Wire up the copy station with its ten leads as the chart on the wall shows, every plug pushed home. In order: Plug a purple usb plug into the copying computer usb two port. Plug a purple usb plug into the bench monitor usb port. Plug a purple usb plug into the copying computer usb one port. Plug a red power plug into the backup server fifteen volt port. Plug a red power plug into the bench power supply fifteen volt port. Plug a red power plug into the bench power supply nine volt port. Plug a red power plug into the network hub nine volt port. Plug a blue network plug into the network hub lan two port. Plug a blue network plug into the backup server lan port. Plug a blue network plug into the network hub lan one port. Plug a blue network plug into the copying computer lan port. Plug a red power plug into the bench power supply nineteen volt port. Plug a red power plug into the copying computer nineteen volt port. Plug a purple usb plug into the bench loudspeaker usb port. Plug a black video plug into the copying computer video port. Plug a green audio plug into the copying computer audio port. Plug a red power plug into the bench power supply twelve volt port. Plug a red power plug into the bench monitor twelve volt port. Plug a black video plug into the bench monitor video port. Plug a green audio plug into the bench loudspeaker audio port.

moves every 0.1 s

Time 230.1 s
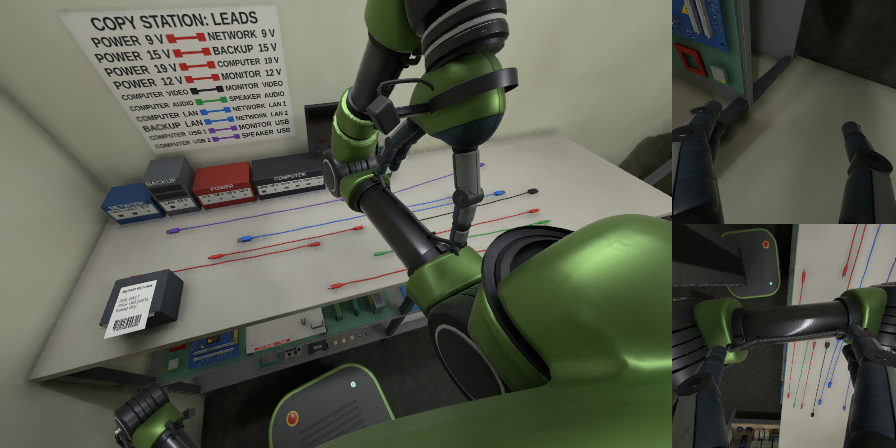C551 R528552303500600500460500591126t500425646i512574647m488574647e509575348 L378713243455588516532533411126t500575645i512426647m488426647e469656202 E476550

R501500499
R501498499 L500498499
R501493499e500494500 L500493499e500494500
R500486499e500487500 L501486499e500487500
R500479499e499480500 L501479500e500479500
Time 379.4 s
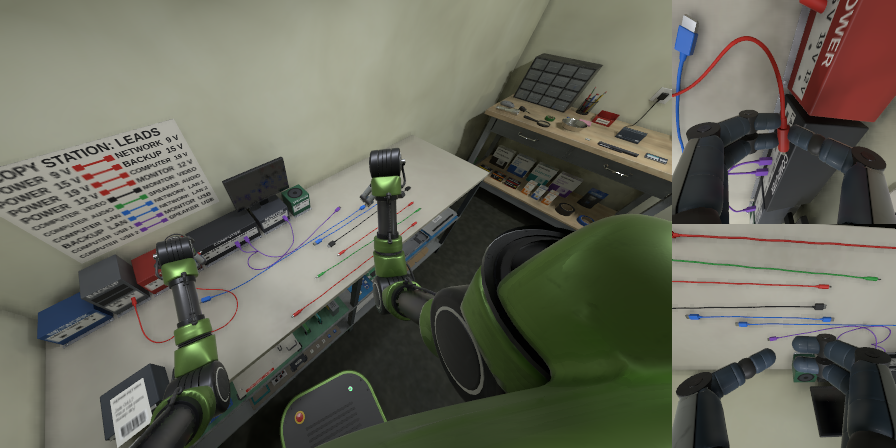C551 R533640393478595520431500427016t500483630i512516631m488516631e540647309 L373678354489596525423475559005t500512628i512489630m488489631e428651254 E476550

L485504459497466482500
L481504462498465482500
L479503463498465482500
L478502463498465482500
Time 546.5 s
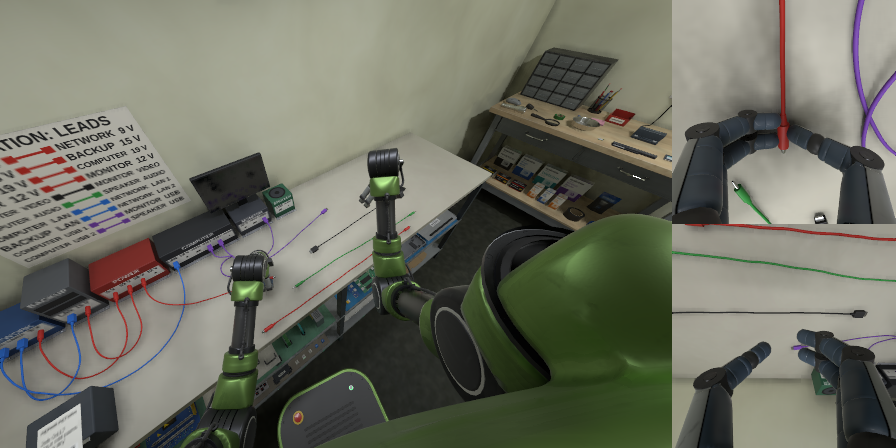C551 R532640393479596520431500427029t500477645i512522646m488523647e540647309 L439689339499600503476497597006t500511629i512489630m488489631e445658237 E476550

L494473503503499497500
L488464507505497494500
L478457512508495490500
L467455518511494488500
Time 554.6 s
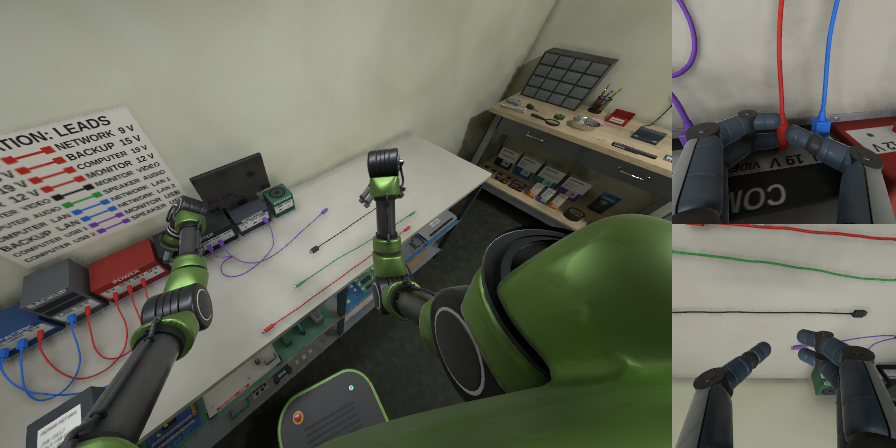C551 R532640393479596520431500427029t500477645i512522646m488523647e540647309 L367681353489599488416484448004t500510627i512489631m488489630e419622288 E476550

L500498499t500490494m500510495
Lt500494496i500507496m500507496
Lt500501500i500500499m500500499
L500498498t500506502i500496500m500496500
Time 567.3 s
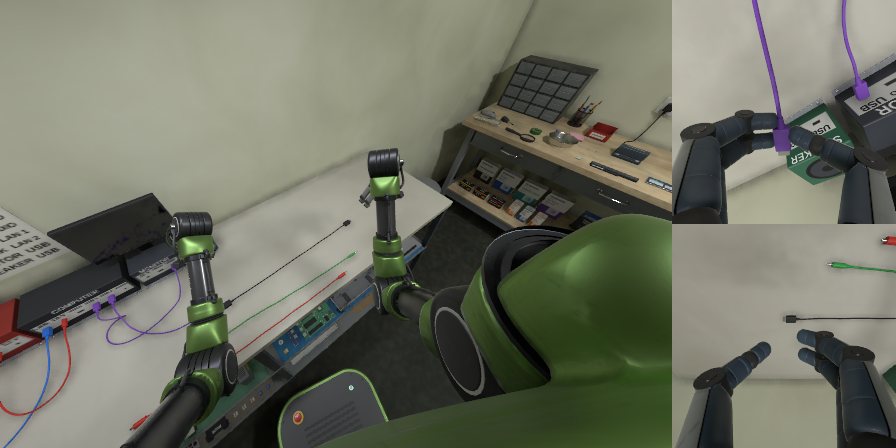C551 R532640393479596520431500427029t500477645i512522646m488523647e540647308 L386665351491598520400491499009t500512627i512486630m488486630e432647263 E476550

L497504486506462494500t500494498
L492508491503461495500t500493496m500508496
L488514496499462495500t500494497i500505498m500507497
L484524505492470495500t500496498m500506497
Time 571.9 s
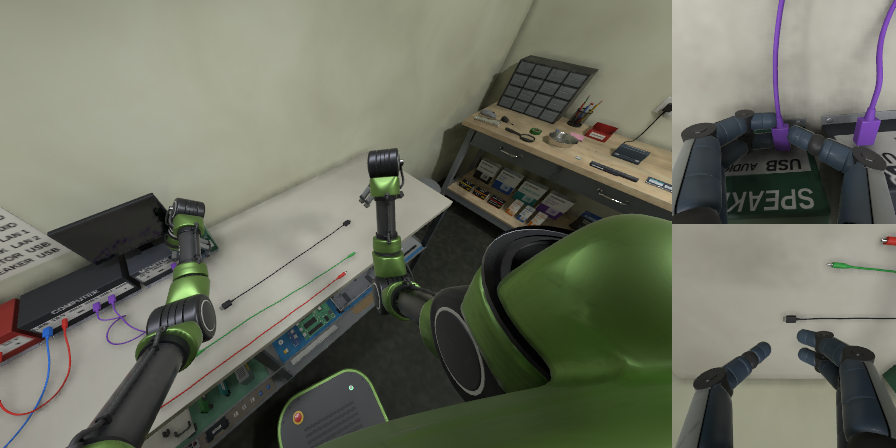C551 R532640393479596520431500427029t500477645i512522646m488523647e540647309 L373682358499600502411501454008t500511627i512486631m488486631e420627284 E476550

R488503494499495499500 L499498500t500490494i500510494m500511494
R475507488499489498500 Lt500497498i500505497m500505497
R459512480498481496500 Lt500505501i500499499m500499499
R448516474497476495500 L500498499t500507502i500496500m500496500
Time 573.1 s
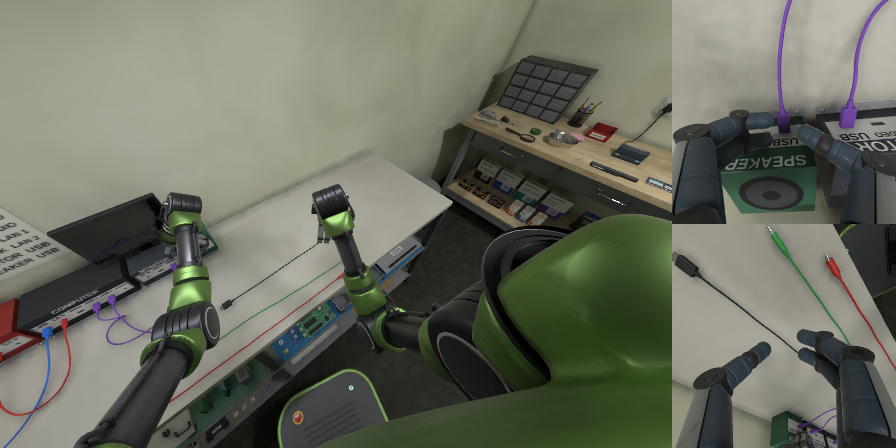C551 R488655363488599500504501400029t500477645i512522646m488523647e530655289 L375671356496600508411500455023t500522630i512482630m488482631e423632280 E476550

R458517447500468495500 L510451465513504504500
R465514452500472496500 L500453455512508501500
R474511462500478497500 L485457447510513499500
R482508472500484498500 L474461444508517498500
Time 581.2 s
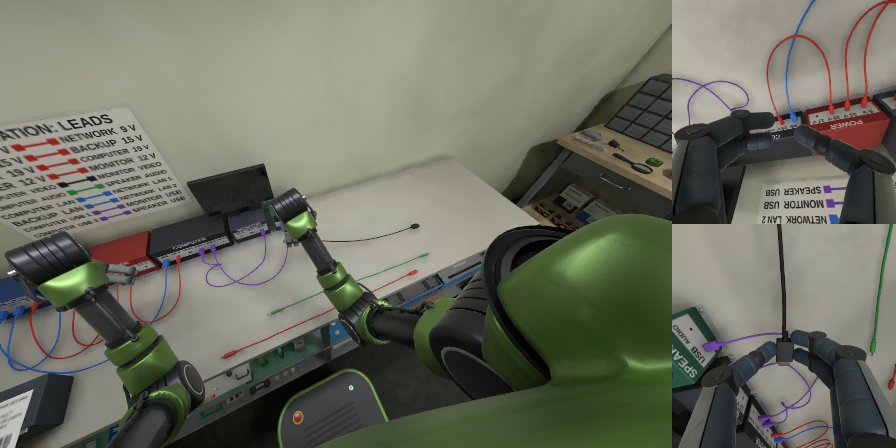C551 R463660364492600497525499403015t500484645i512516646m488516647e518649296 L358640317499595530400500499020t500519629i512483630m488482631e416647253 E476550

R482482544501515500500t500508497i500495498m500492497
R488487533501511500500t500509497i500494498m500491497
R493492520t500509496m500490496
R497495509501503500500t500506498i500496499m500493498
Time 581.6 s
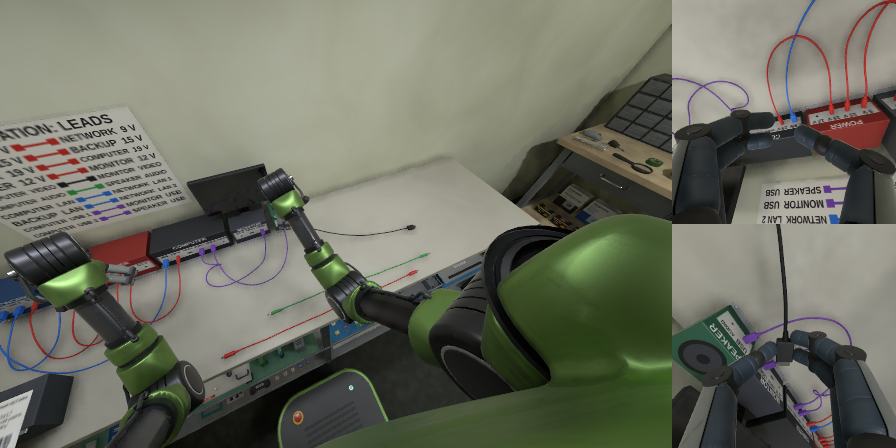C551 R456654379492600498508499400014t500485645i512515646m488516647e510641305 L358640317499595530400500499020t500519629i512483630m488482631e416648253 E476550

hold
hold
Rm500493497
hold
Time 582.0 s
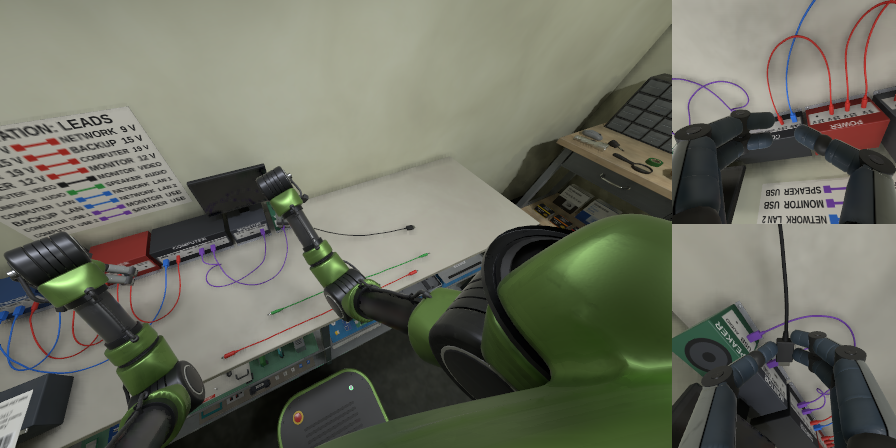C551 R456653380492600499507500400014t500485645i512516646m488516647e510641305 L358640317499595530400500499020t500519629i512483630m488482631e416648253 E476550

B500502500
B500509500
B500519500
B500529500
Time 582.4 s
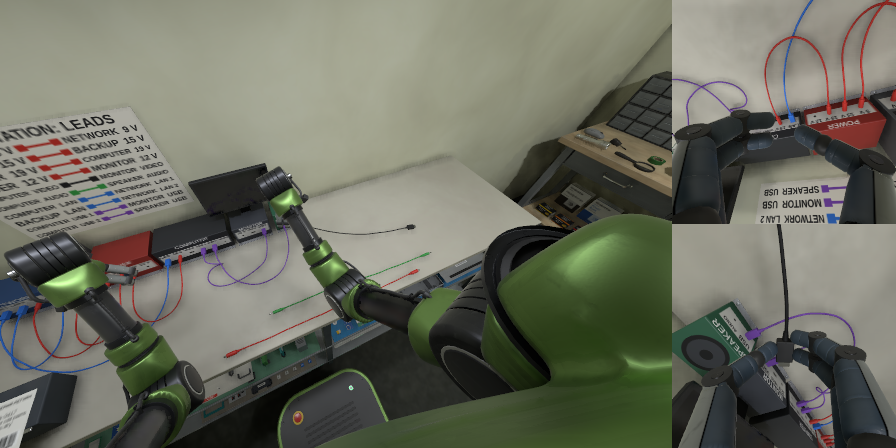C551 R455653380492600499507500400014t500484645i512516646m488516647e508641305 L358639316499596530400499499020t500519629i512483630m488482631e414647252 E476550

B500538500
B500546501
B500553501
B500559501
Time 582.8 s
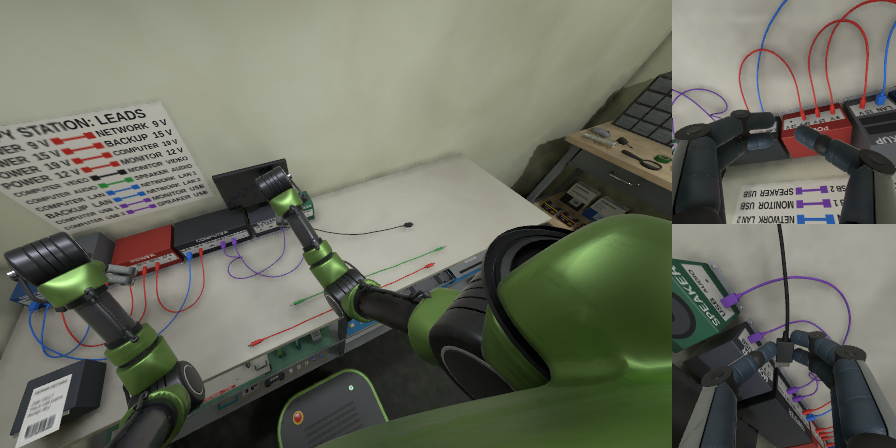C551 R455653380492600499507500400014t500484645i512516646m488516647e509641305 L358640316499595530400500499020t500519629i512483630m488482631e415647253 E476550

B500563500
B499566500
B499567500
B500566501
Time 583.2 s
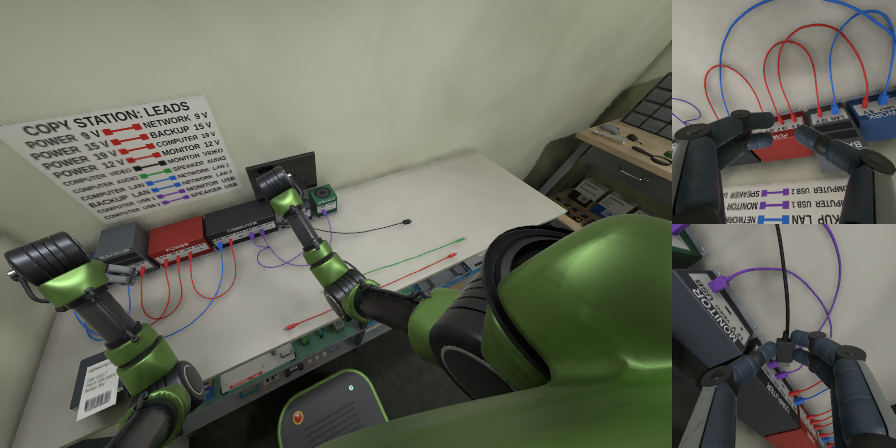C551 R456653380492600499507500400014t500484645i512516646m488516647e510641305 L358640317499595530400500499020t500519629i512483630m488482631e416647253 E476550

B500564501
B500560501
B500555500
B500549500
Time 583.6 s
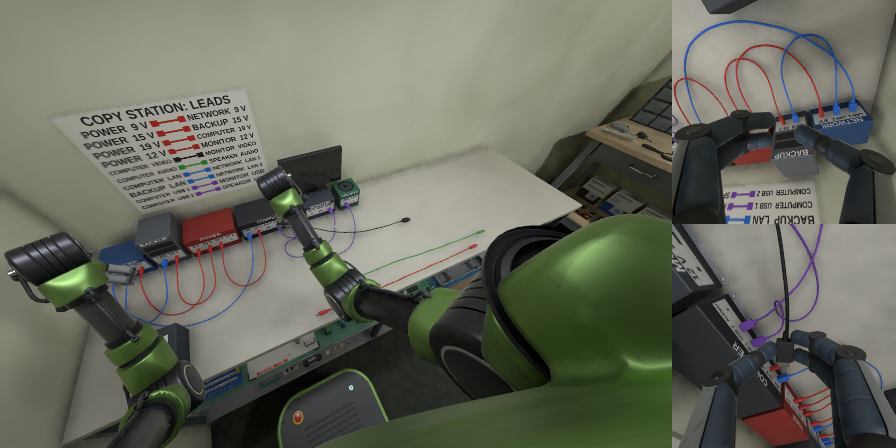C551 R456653380492600499507500400014t500484645i512516646m488516647e511641306 L359640317500595530400500499020t500519629i512483630m488482631e417647254 E476550

B500541500
B500532501
B500523501
B500513500
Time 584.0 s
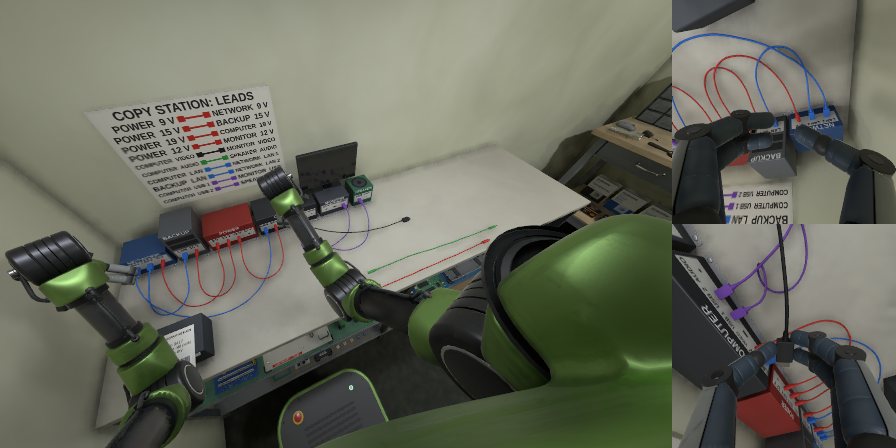C551 R457653380492600499507500400014t500484645i512516646m488516647e510641306 L359640317500595530400500499020t500519629i512483630m488482631e416648254 E476550

hold
R503500500500500501500
hold
hold
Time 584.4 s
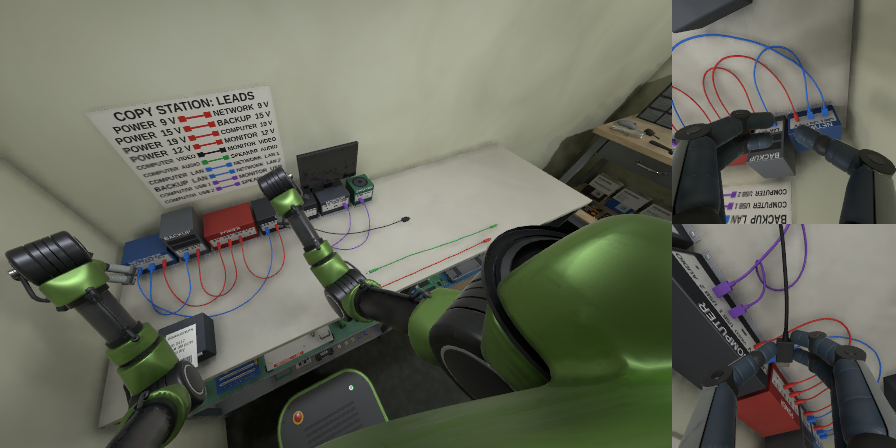C551 R456654380492600499507500400014t500484645i512516646m488516647e510641305 L358640317499595530400500499020t500519629i512483630m488482631e415647253 E476550

hold
hold
R499504500498506500500
R499509501495512501500
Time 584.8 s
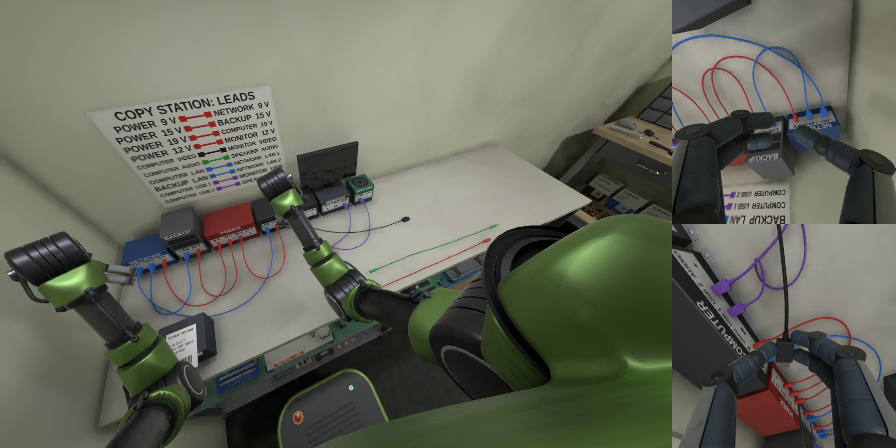C551 R456654380492600499506500400014t500484645i512516646m488516647e510641305 L358640317500595530400500499020t500519629i512483630m488482631e416648253 E476550

R496515501493520501500
R494519502491527501500
R492523503492533500500
R492524505493537499500
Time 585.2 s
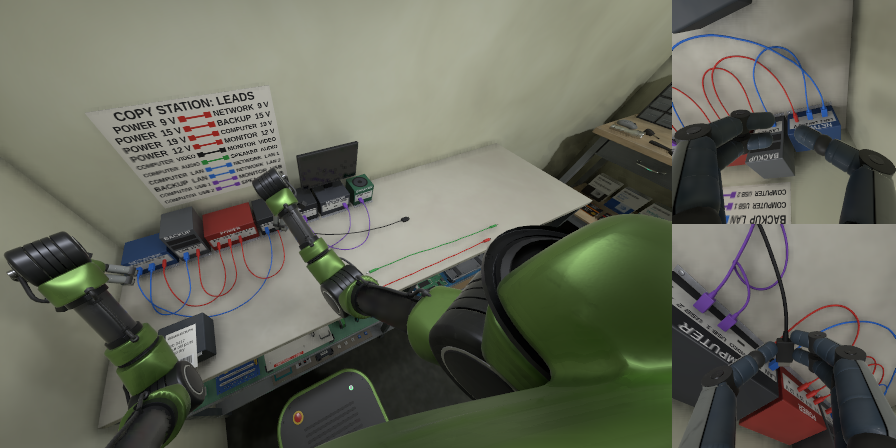C551 R453660380489599493480491403014t500484645i512516646m488516647e507638308 L358640317499595530400500499020t500519629i512483630m488482631e416648253 E476550

R494525507495539498500t500505498i500495498m500493498
R496524510497540497500
R499523512500540496500
R500522514503540495500
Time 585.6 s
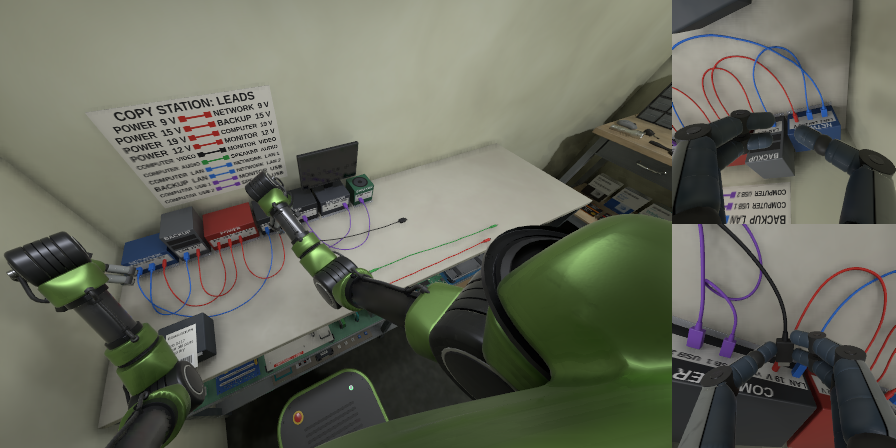C551 R452668383489599493440487421014t500484645i512515646m488515647e503633311 L358640317499595530400500499020t500519629i512483630m488482631e416648253 E476550

R502520514505536494500
R503518514506531494500
R503514513506523495500
R503510511505515496500
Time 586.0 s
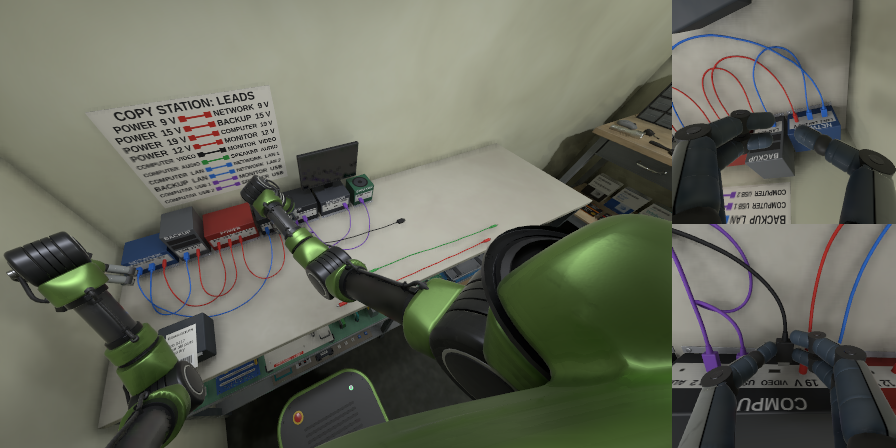C551 R452674388494600501415496448014t500484645i512515646m488515647e499627315 L358640317499595530400500499020t500519629i512483630m488482631e416647253 E476550

R502506507503508497500
hold
hold
hold
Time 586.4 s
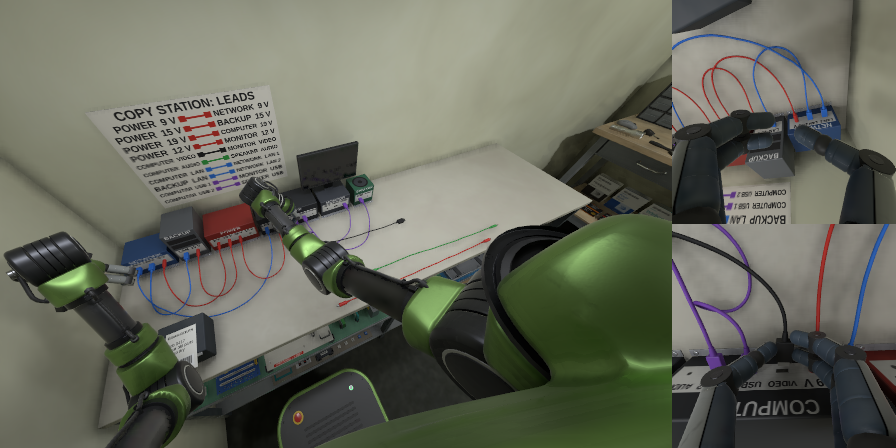C551 R452676390497600504411499454014t500484645i512515646m488515647e497625316 L358640316500595530400500499020t500519629i512483630m488482631e416648253 E476550

hold
R503499501500498501500
R504499502500496502500
R504499503499495502500
R503499504499496502500
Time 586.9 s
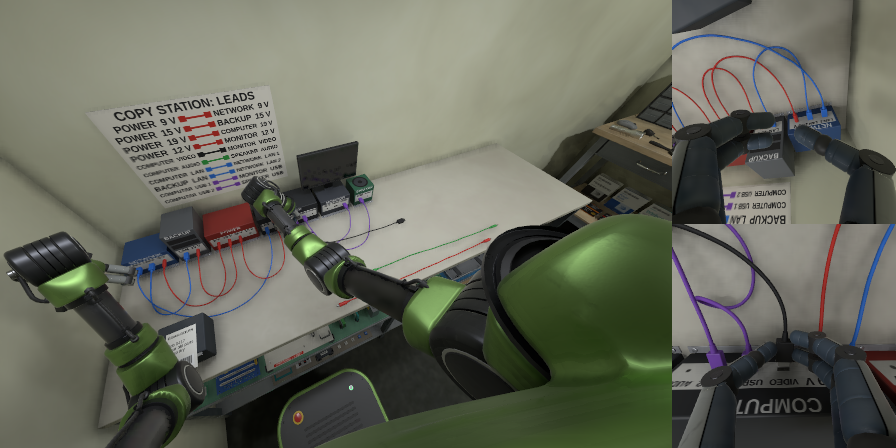C551 R453676391495600504413498451014t500484645i512515646m488515647e498626316 L358640317500595530400500499020t500519629i512483630m488482631e416647253 E476550

R501499504499497502500
R500499504
R499499504
R499499504
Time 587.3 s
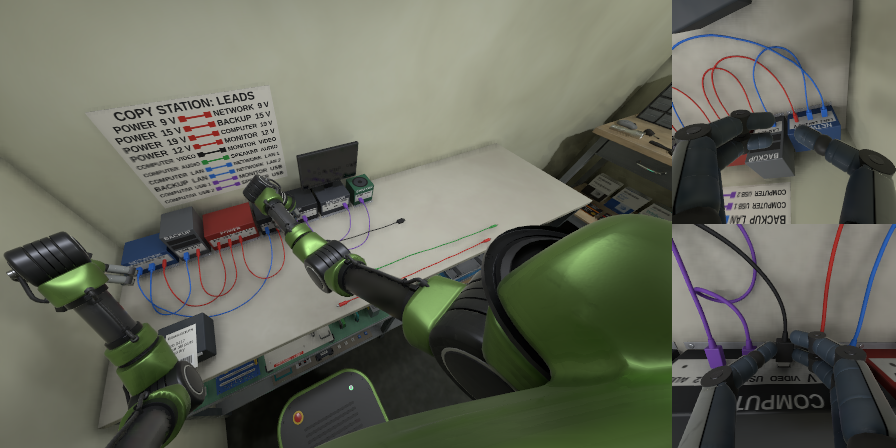C551 R452676393494600503414496449014t500484645i512515646m488515647e498625317 L358640317499595530400500499020t500519629i512483630m488482631e416647253 E476550

R499499505
R499499505
R500499504501500500500
Rt500507498i500495498m500492497
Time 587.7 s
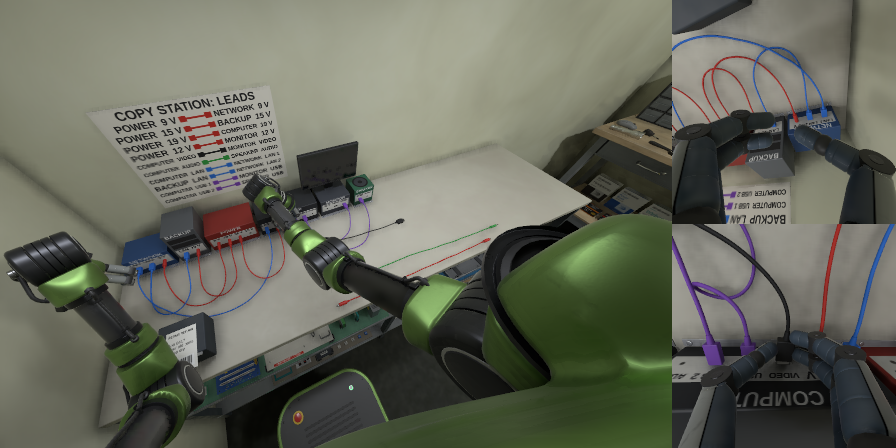C551 R452676394494600503414496449014t500485645i512515646m488516647e497623319 L358640317500595530400500499020t500519629i512483630m488482631e416648254 E476550

Rt500508498i500494498m500491497
Rm500490497
R501499502m500490496
hold
R502499502501497500500t500513495i500489496m500485494
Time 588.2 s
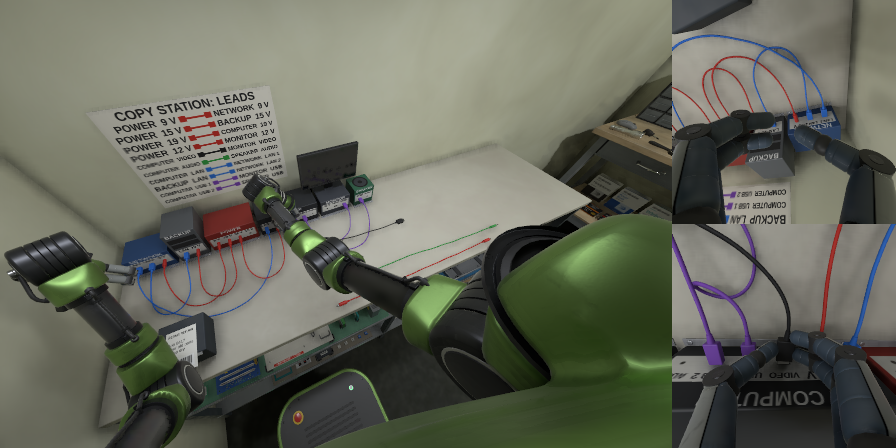C551 R452676394494600503414496449013t500485645i512515646m488516647e497623318 L358640317499595530400500499020t500519629i512483630m488482631e416648254 E476550

R503500502502492501500t500515493i500487495m500483493
R503500503503490501500t500516493i500486495
R502499505502492501500m500482493 L502499500
R500499507t500517492i500488495m500483493
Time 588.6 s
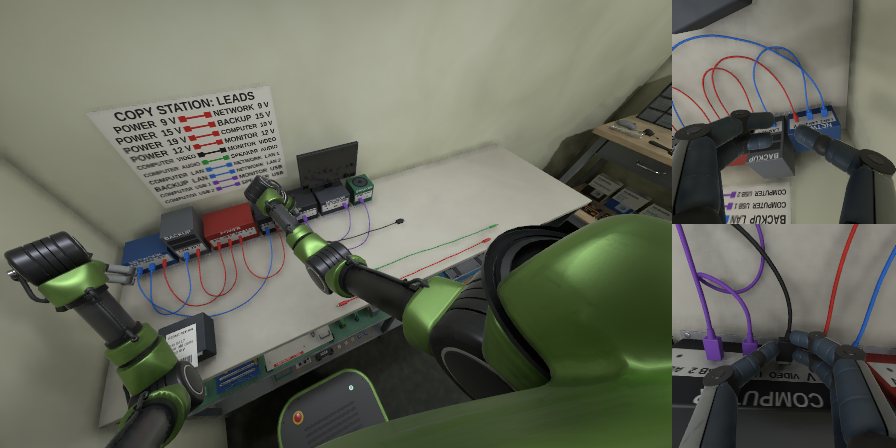C551 R452676395493600504419497441012t500486644i512514646m488516647e499626317 L358640317499595530400500499020t500519629i512483630m488482631e415648254 E476550

R499499509
R498499509
R498498510
R497498510
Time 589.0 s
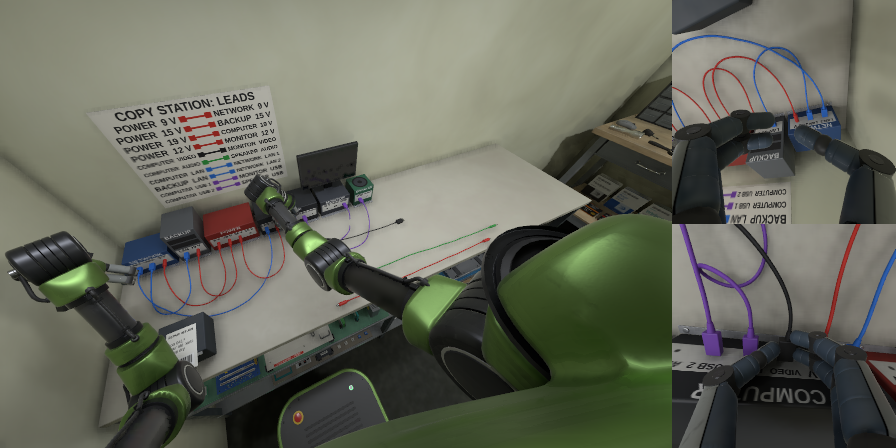C551 R451676396493600503420497440012t500487644i512515646m488516647e498624319 L358640317499595530400500499020t500519629i512483630m488482631e415648254 E476550

hold
R500498505
R501498501
R502498499
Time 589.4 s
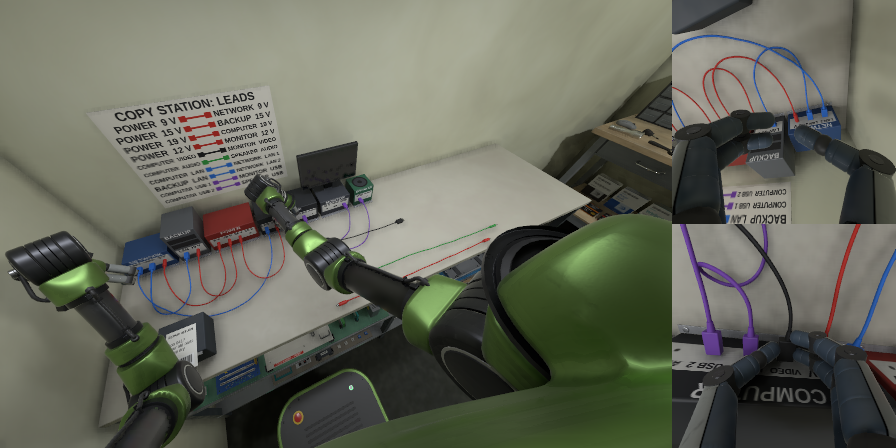C551 R451676396493600504420497440012t500487644i512515645m488516647e498624319 L358640317499595530400500499020t500519629i512483630m488482631e415647254 E476550

hold
R502498499
hold
hold
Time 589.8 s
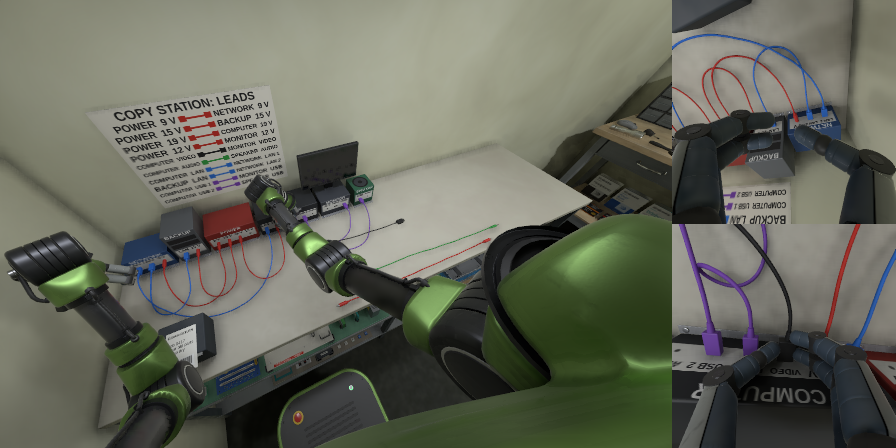C551 R452676395493600504420497440012t500487644i512515645m488516647e499625317 L358640317499595530400500499020t500519629i512483630m488482631e416647253 E476550

hold
Rt500515493m500483494
R502499499t500510495i500492497m500488495
Rt500499500i500500499m500497499
Rt500492501i500505501m500504499
R503499498t500491502i500506502m500505500
R503498498t500491502i500507502
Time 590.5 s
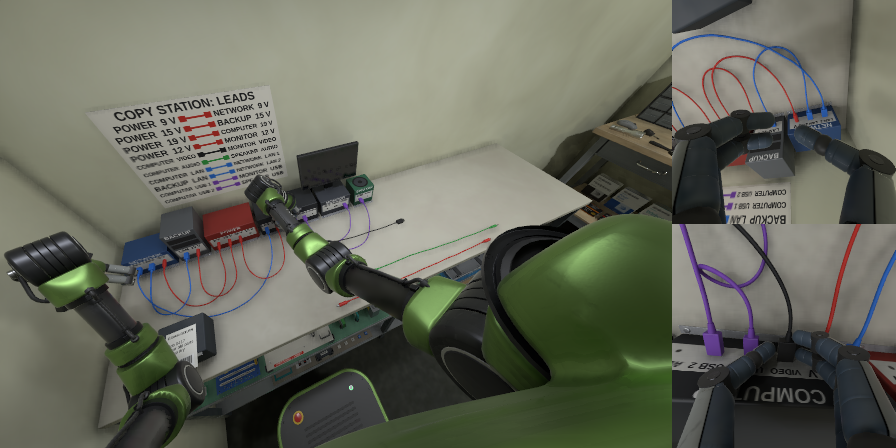C551 R452676395493600504420497440020t500482645i512518646m488519647e499625317 L358640317500595530400500499020t500519629i512483630m488482631e416648253 E476550

R502493498t500495501
R502485498t500495501i500502500
R504474493502500501500i500500499
R506464486503500502500m500499500
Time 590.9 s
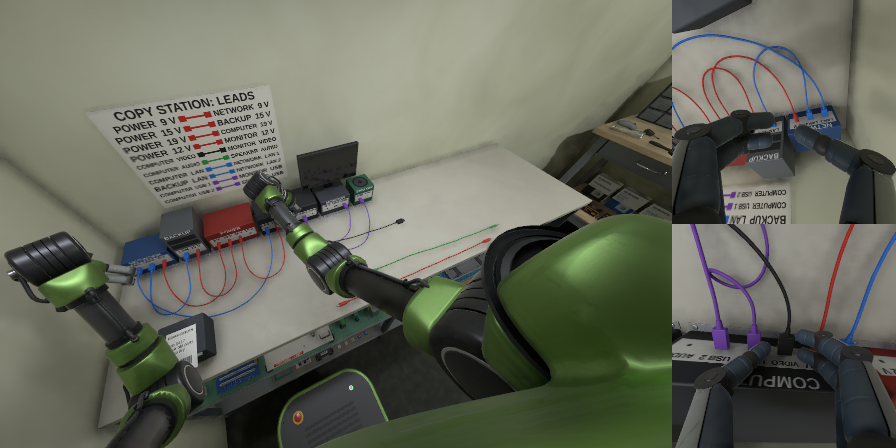C551 R453671394493600506420497440028t500477646i512522647m488521647e499626316 L358640317500595530400500499020t500519629i512483630m488482631e416648253 E476550

R510459476505500504500t500501500i500499500
R513458469506500505500
R516463466507500505500
R516469468506500505500
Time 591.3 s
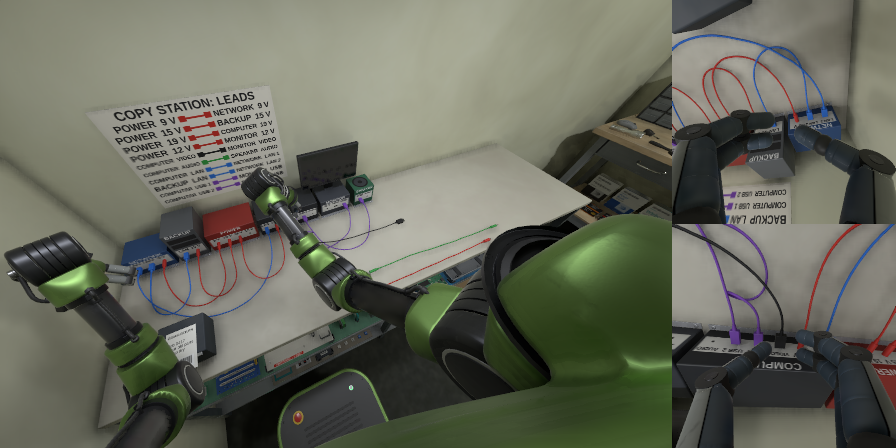C551 R456658385487598513420497440026t500478646i512521647m488521647e503634310 L358640317500595530400500499020t500519629i512483630m488482631e416648253 E476550

R514478474
R511486482502500502500m500501500
R507492489501500501500
hold
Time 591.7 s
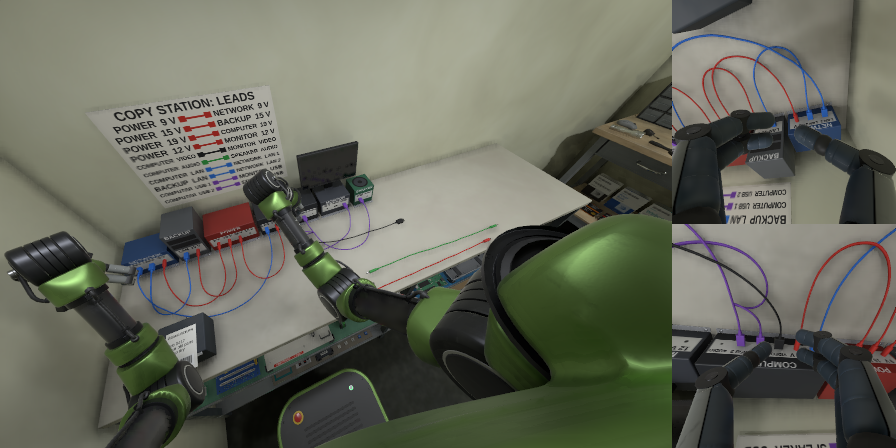C551 R459653380485598516420497440026t500478646i512521647m488521647e506639305 L358640317500595530400500499020t500519629i512483630m488482631e416648253 E476550

hold
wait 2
Rt500497501i500503501m500502501
Rt500485504i500515504m500515504
Rt500466504i500534504m500534504
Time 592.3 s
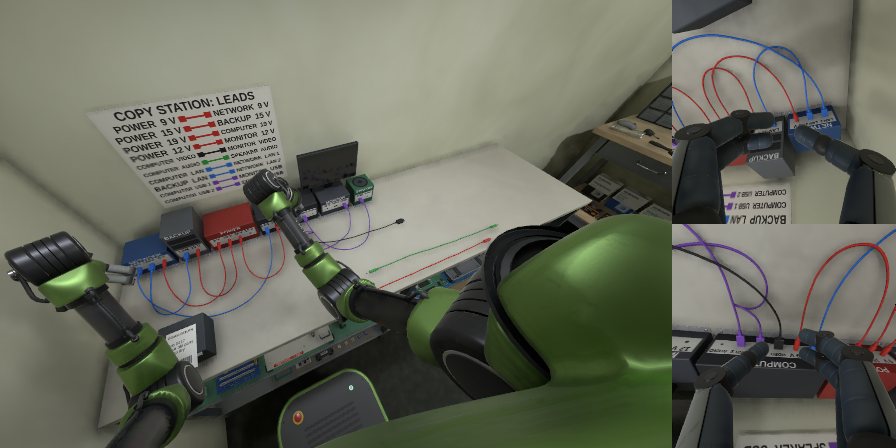C551 R459653379485598516420497440041t500470648i512528649m488528649e506639305 L358640317499595530400500499020t500519629i512483630m488482631e416648253 E476550

Rt500455500i500544500m500542500
Rt500464497i500540496m500540496
Rt500476495
hold
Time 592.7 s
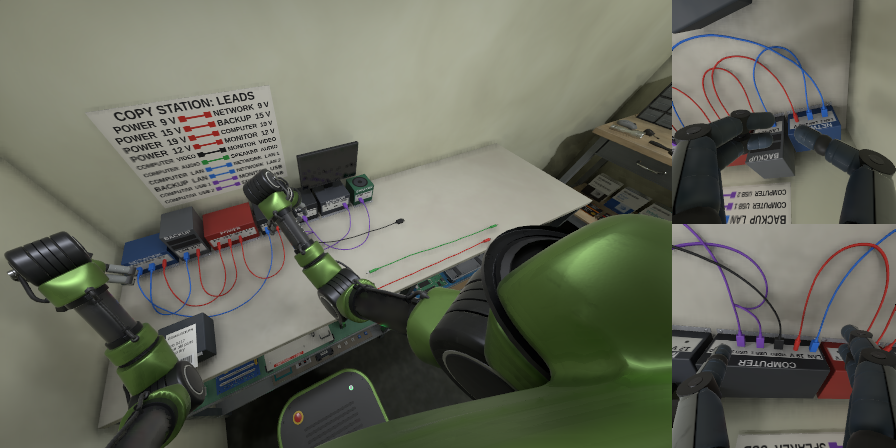C551 R459653379485598516420497440126t500429647i512572648m488572648e506639305 L358640317500595530400500499020t500519629i512483630m488482631e416648253 E476550

hold
hold
R507506492498494500500t500508500i500492500m500492500
R514512485496487500500t500512500i500488500m500488500
